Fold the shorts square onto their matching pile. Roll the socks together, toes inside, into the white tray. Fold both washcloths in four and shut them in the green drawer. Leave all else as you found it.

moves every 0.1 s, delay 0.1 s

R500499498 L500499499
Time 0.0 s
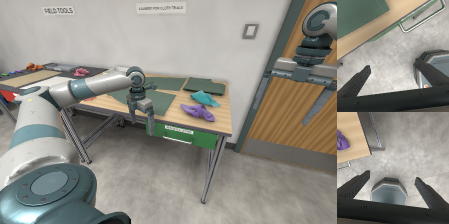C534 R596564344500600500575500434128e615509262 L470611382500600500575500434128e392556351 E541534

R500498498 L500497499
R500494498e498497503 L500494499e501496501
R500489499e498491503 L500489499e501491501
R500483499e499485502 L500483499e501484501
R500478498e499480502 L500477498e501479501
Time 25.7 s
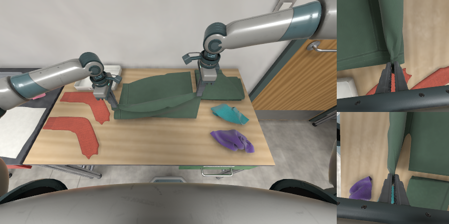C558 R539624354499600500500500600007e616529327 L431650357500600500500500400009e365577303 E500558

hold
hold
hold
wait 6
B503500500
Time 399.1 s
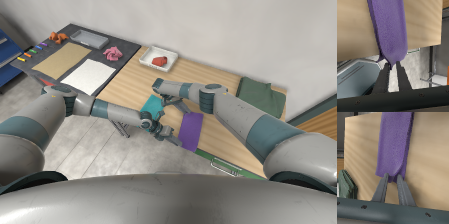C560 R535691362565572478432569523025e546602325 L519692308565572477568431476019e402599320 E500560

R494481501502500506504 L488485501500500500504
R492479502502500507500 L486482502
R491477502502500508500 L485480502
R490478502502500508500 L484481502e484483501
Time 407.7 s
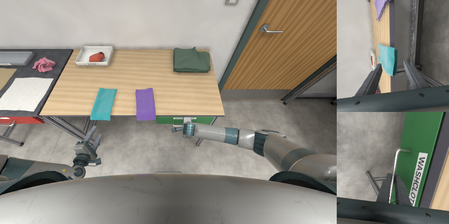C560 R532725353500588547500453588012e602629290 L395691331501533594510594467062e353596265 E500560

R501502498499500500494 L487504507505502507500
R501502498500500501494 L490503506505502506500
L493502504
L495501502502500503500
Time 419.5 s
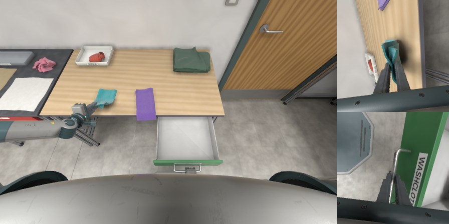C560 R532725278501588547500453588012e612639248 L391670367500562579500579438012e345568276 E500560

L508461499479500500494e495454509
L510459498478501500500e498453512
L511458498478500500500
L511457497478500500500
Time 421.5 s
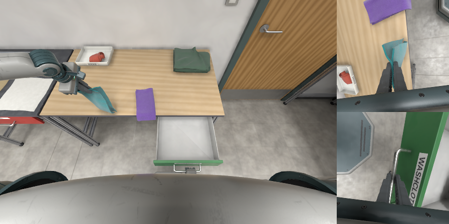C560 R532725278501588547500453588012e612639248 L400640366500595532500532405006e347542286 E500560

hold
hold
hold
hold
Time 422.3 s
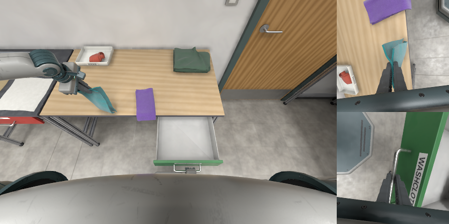C560 R532725278501588547500453588012e612639248 L400639365500595531500531405006e348541287 E500560

L514487495494500500500
L518484493492500500500
L521484492491500500500
L523486491492500500500
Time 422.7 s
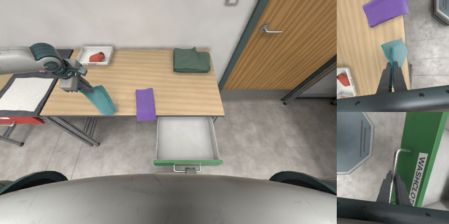C560 R532725278501588547500453588012e612639248 L404636364500597525500525403006e350539291 E500560

L525488490493500501490
L528492488494500501500
L531494487495500500500e515492521
L536496484495500500500
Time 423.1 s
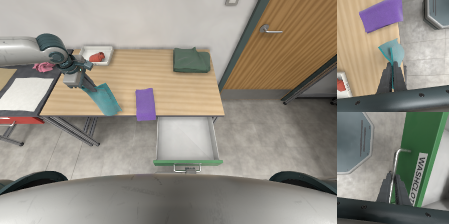C560 R532725278501588547500453588012e612639248 L413632361500598518500518402005e354536297 E500560

L540497482496500500500
L546497479496500500500
L550498477497500500500
L554498476497500500500
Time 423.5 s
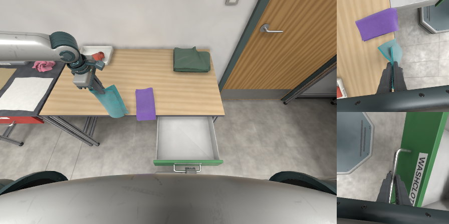C560 R532724278501588547500453588012e612639248 L426631355499599513500513401005e360534305 E500560

L556498475497501500500e532496535
L558498475497501500500e536496537
L559498475497500499500e540497537
L559499475497500499500e543498537
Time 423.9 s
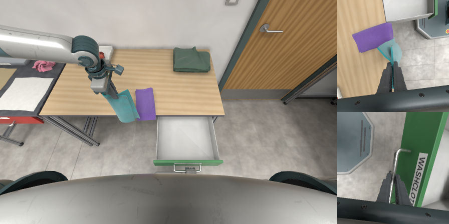C560 R532725278501588547500453588012e612639248 L445631347499599511499511401005e372533318 E500560

L558499476497500499500e547500536
L556499479497500500500
L554499481
L552499483498500500500
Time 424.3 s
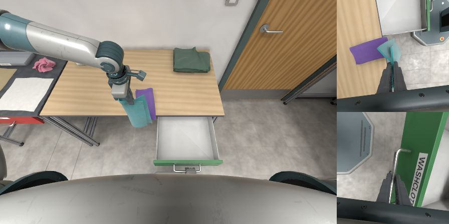C560 R531725278501588547500453588012e612639248 L464631340499600508500508400005e388533330 E500560

L551500484498500499500
L551500486498500499500
L552502486498500500500
L554503487498500500500e555506520
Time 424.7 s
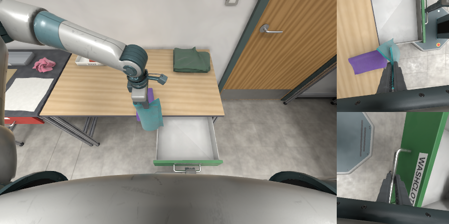C560 R531725278501588547500453588012e611639248 L482631335500600506500506400005e405536338 E500560

L555504487498500500500e557507518
L555504487498500499500e557508514
L555505487498500499500e554508512
Re502501503 L554506488498500499500
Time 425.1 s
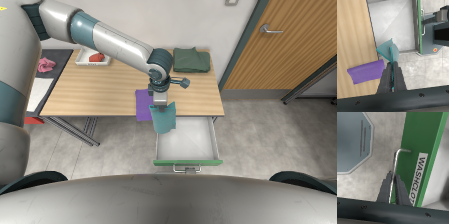C560 R531725278500588547500453588012e611639248 L503634330499600503500503400005e425538343 E500560

L552506489
L550508489498500499500
L548508490
L545508490
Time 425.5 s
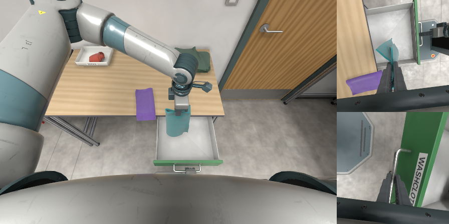C560 R531725277500588547500453588012e611639248 L518635327500600502500502400005e442542345 E500560

L541509491499500500500
L537509492e538511497
L533510493e532508497
L527510495
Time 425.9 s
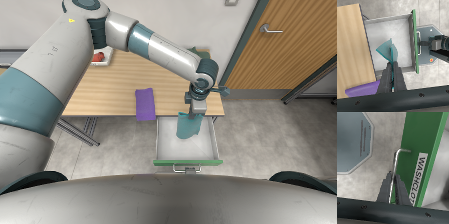C560 R531725278500588547500453588012e611639248 L532639325499600500500500400005e456546344 E500560

L522511495
L518512496
L515515496499501499500
L513519497
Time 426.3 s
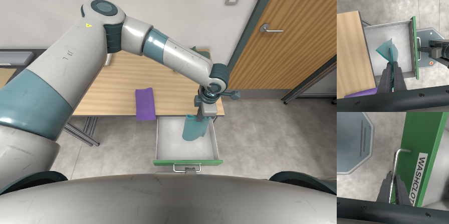C560 R531724278500588547500453588012e611639248 L540642323499600500500500400005e463549343 E500560

L512522497
L511525497
L510527498
L509528497
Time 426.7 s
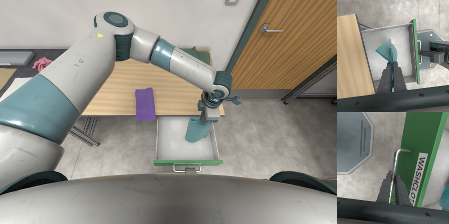C560 R531724278500588547500453588012e611639248 L544650323500600499499499400005e467555341 E500560

L508527497
L506525498
L505522498
L504516498
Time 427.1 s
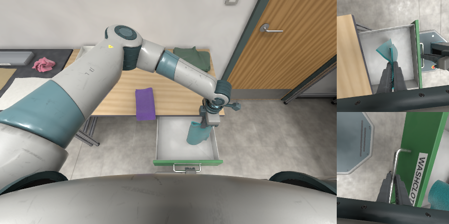C560 R531724278500588547500453588012e611639248 L547660322500600499499499400005e471562340 E500560

L502511498e506505497
L501506499e505501498
Le502500499
hold
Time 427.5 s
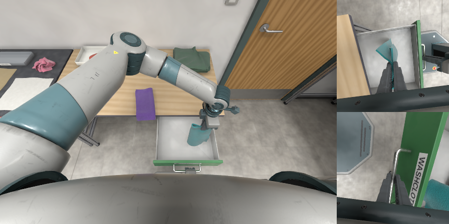C560 R531725278500588547500453588012e611639249 L548665322500600500499500400005e472564339 E500560

hold
hold
hold
hold
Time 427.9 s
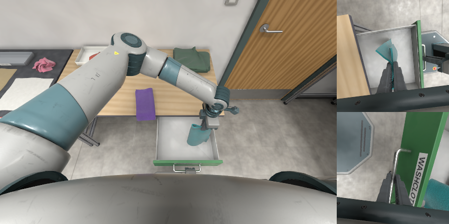C560 R531725278500588547500453588012e611639248 L548665322500600500499500400005e472564339 E500560

L497499498
hold
hold
hold
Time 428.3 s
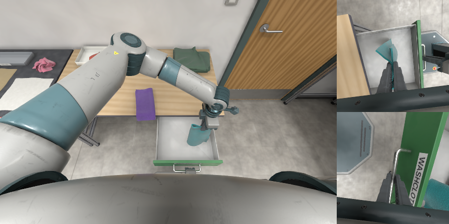C560 R531725278500588547500453588012e611639248 L548665322500600500499500400005e472564339 E500560

hold
hold
hold
hold
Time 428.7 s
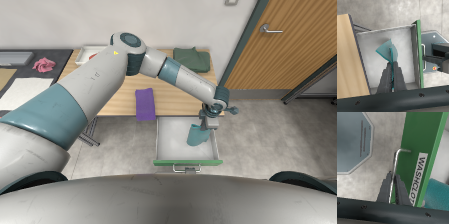C560 R531725278500588547500453588012e611639248 L548665322500600500499500400005e472564339 E500560

hold
hold
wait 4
L499501500
L499505501499500500500
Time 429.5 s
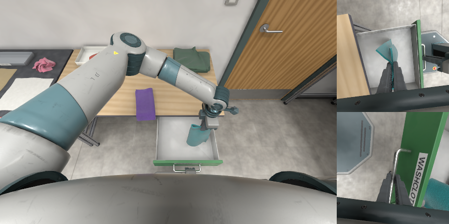C560 R531725278500588547500453588012e611639248 L548665322500600500499500400005e472564339 E500560

L499510503498500500500
L499514504497499500500
L499517505497499500500
L499518506496500500500
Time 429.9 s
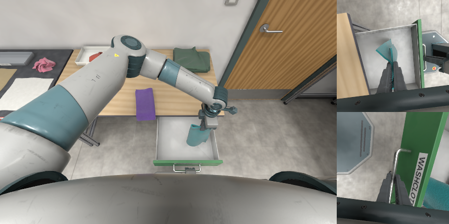C560 R531725278500588547500453588012e611639248 L548669323500600497500497400005e471568338 E500560

L499517508496500500500
L499516508496500500500
L499515509496500499500
L499514510495500499500
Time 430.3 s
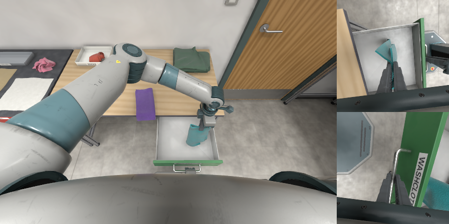C560 R531725278500588547500453588012e611639248 L548675326499600493500493400005e471573337 E500560

L499514511495500499500
L500514512495500500500
L500514512495500500500
L500514513496500500500
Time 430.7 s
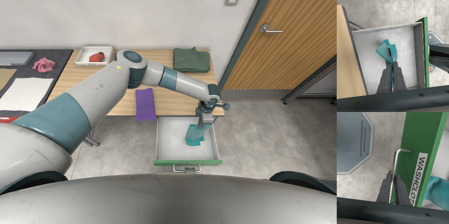C560 R531725277500588547500453588012e611639248 L548680330500599487500487401005e471578335 E500560

L499514513497500500500
L499515512
L499515512
L499516512
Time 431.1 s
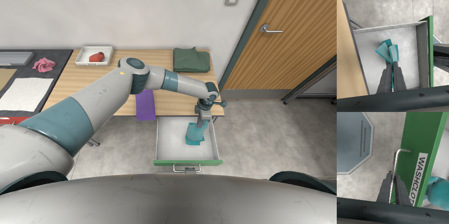C560 R531725277500588547500453588012e611639248 L548685335499599483499483401005e473583333 E500560

L499517513502500499500
L499519513503500499500e508509494
L499520513504500500500
L499519514505500500500
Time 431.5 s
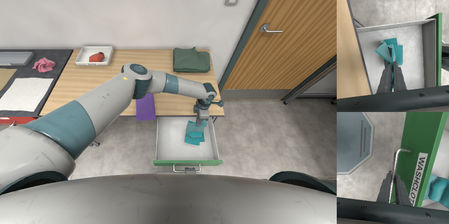C560 R531725277500588547500453588012e611639248 L548692340500599485499485401005e475586331 E500560

L499518514505500500500
L499517513505500500500
L499516511505500500500
L500513509505500500500
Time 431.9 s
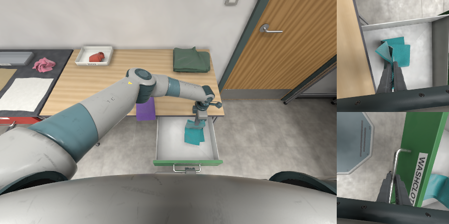C560 R531725277500588547500453588012e611639248 L548698345499599490499490401005e478590328 E500560

L499510507504500500500
L499506504503500500500
L499503502
hold
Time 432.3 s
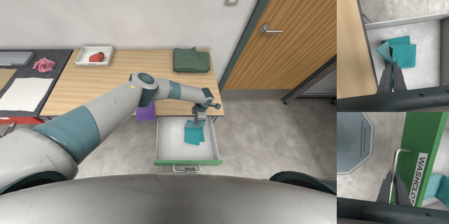C560 R531725278500588547500453588012e611639248 L548702347499600494500494400005e479591327 E500560

hold
hold
hold
hold
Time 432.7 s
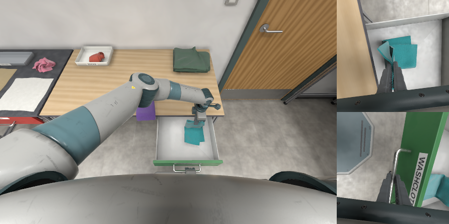C560 R531725278500588547500453588012e611639248 L548702347499600494500494400005e479592327 E500560

hold
R501500499500500500510
R501500499500500500503
R500499499500500500510
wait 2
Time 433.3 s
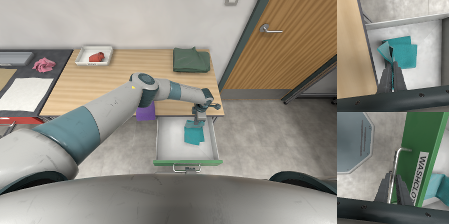C560 R531725277500588547500453588030e611639248 L548702347499600494499494400005e479592327 E500560

hold
hold
R499497498
R500494496
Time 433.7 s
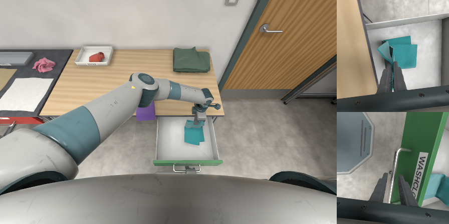C560 R531725277500588547500453588030e611639248 L548702347499600494500494400005e479592327 E500560

R500489492
R500485489
R500481488
R501479488
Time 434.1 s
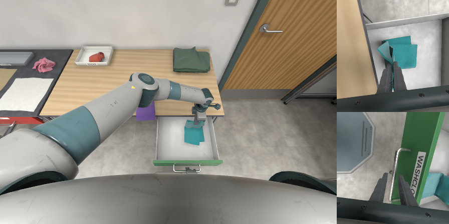C560 R531720274500588547500453588030e612639247 L548702347499600494500494400005e479592327 E500560

R501478490
R502478492500501500504
R502477496500502501500
R503476499500504502503
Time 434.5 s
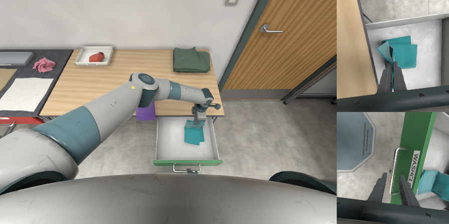C560 R532713272500589547501453589034e615638245 L548702347499600494499494400005e479592327 E500560

R505474502499507503500e508495501
R506473504499510504503e509495501
R507471506498513505500
R508471507498515507504
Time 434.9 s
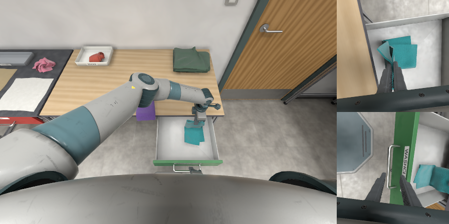C560 R534704273501589545512455589040e617636244 L548702347499600494500494400005e479592327 E500560

R509471508497517508500 L499499500499500500500
R510472510497519509504 L499499500498500499500
R510475511497520509500 L499499500496500499500
R510478511497520509500 L499499500496500500500
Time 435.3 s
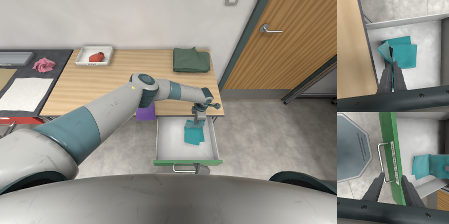C560 R538694276500591541536461585048e621634243 L547702348500600492499492400005e479592327 E500560

R510483512497520509500 L499499500495500500500
R510488513497519508504e510493502 L500500499495500500500
R510494515497519508500 L499500500494500500500
R510497518497519508500 L499500500494500500500
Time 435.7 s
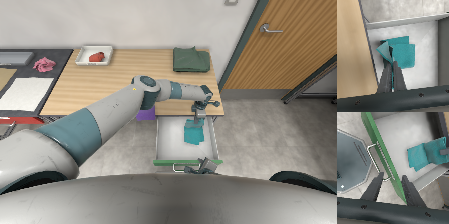C560 R541690281500593538558469576052e624632242 L548703348500599486499486401005e481594324 E500560

R511501522497520508500 L499500501494500500500
R512502526497520508504 L499500500494500500500
R513504531497521509500 L499499499494500500500
R513504534497522509500
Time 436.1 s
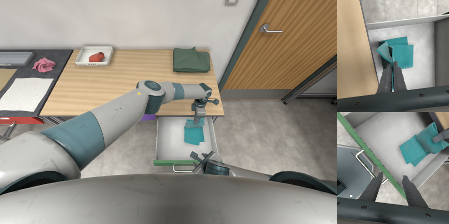C560 R546691290499594534577479560056e627630243 L548703349500598479500479402005e486596321 E500560

R513506537497522509500 L499499498497500500500
R512506538497522509503
R512507538497521509500e504496512 L498499498498500500500
R512507537497520508500e502497513
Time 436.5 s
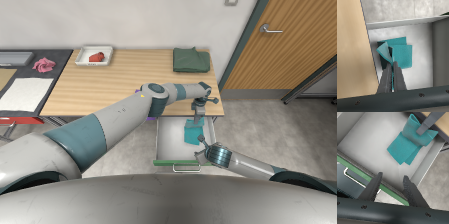C560 R550693302498595530592490539059e628628246 L548703348499597476500476403005e488596319 E500560

R511508535497519507500e500498512
R509509532498517507500e498500510
R506509528499514506500e497502508
R505510524499511505500e495503507
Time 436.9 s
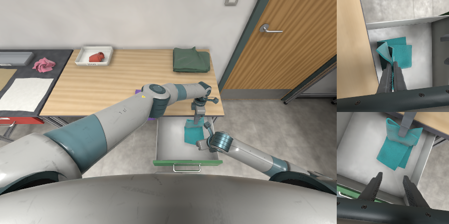C560 R554697314496596528598499519059e628628249 L547703348499597475500475403005e489596319 E500560

R503513520499509503500e493504506
R502516517499507502500
R501521515499506502500 L499498498
R501525514499505502500
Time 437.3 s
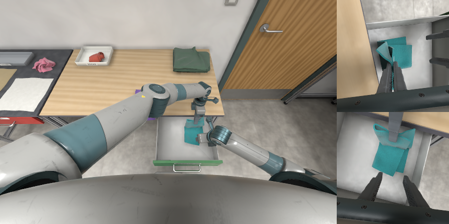C560 R555702321495596527600503509059e625630251 L548703348499597475500475403005e489596319 E500560

R500529513499505502500
R500531512500505502500
R500532511500505501500
R500532510500504501500
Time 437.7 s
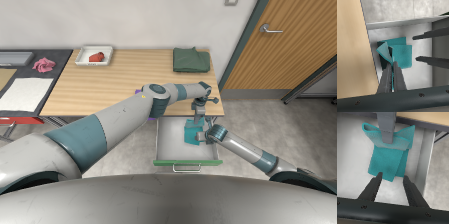C560 R555713325494596526600505503059e621633252 L548703348499597475500475403005e489596319 E500560

R500529509500503501500
R500525508500502501500
R500519505
R500513503500501500500
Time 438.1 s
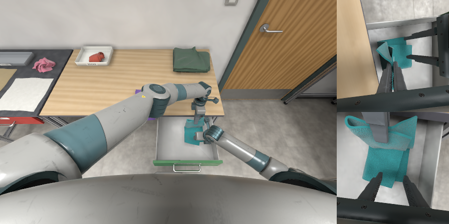C560 R556723328494596526600506500059e617635252 L548703348499597475500475403005e489596319 E500560

R500507501500501500500
R499502500
hold
hold
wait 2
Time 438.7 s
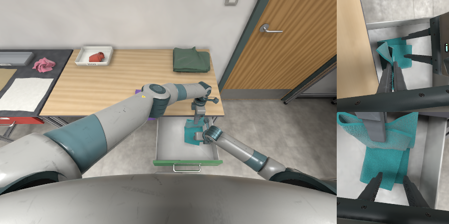C560 R556724329494596526600506500059e616636252 L548703348499597475500475403005e489596319 E500560

R498499500 L497498498
hold
hold
hold
hold
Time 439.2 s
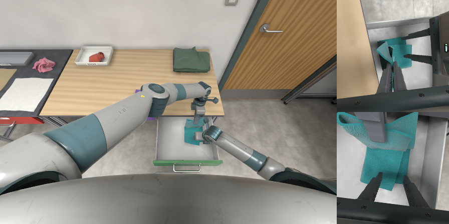C560 R555725329494596526600506500059e616636253 L547703348499597475500475403005e488596319 E500560

R499500499 L499498498
R500502499
R500505500
R501508500
R501509500
R501509500
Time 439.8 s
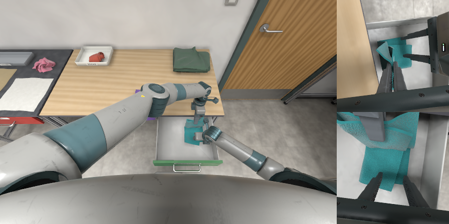C560 R556727329494596526600506500059e615636253 L547703348499597475500475403005e488596319 E500560

R500507500
R500505500
hold
hold
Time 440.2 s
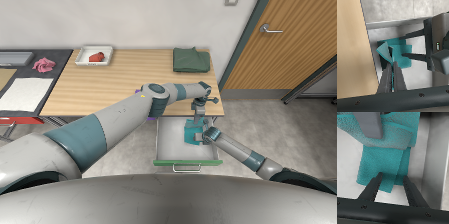C560 R556729329494596526600506500059e614637253 L547703348499597476500476403005e489596319 E500560

hold
R500501500500501500500
R500501500500502500493
R501501500499503500500
R502501500498505500496
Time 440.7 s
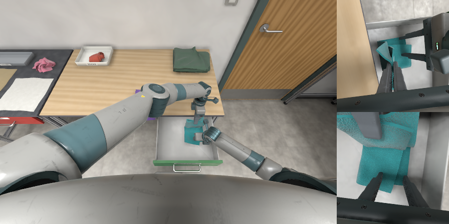C560 R556729330494596526600506498052e614637253 L547703348499597475500475403005e489596319 E500560

R503501501498506501500
R503501501497507501495
R503501501497508501500
R503501501497508501495
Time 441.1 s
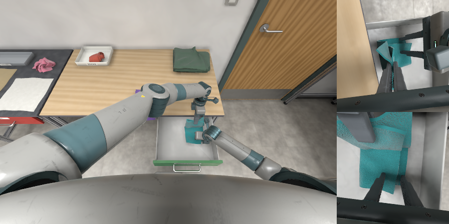C560 R557729330495597523599507491043e613637253 L547703348499597476500475403005e489596319 E500560

R504501500497508500500
R504501500497508500496e498500504
R504501500498507501500
R503501500498507501500
